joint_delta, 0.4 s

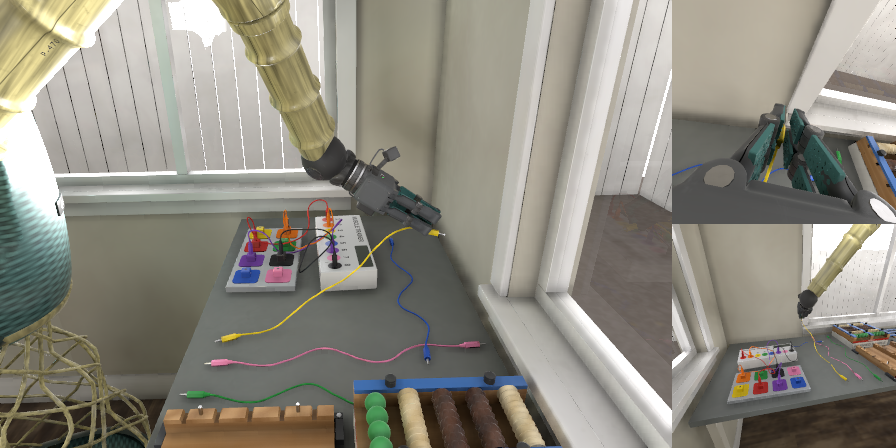R joints 136 18 20 113 -130 -56 -44, 853 -274 217, 75 -42 -51, -50 -87 0, 11. Torso joints 584. Camera 391 -962 574, 34 85 -41, 93 -38 -2

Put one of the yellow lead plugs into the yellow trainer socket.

R519469583420854542268489
